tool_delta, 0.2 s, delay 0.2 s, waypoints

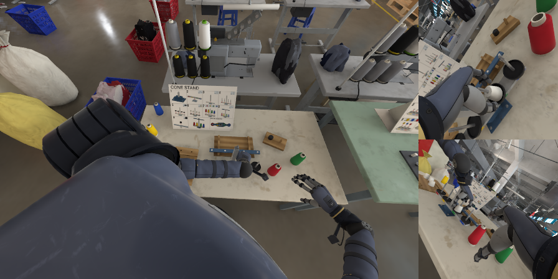R 418 722 145, -34 80 49, -42 -60 68, 96, tips 15 -12 123, 21 106 124, 4 106 125, -13 107 122, -28 104 102. L 185 806 304, -9 100 4, -41 0 -91, 50, tips 15 -14 124, 24 -79 126, 7 -79 125, -10 -40 65, -21 -39 59. Base. Head 44 60. Camera 889, 0 87 50, 100 0 0

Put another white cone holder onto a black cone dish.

R500501499r500500500 L495500450500500500501t500499500i500500500m500500500r500500501l500500501 B500500500 E499500
